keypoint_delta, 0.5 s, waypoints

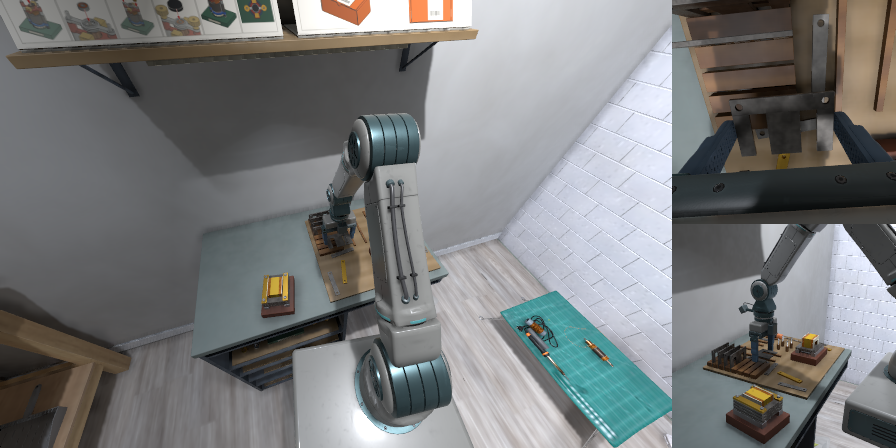R 11 678 554, -1 100 0, 95 1 30, 96. Base. Camera 748, 0 73 68, 100 0 0

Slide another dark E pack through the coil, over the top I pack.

R675486509506500502498498497
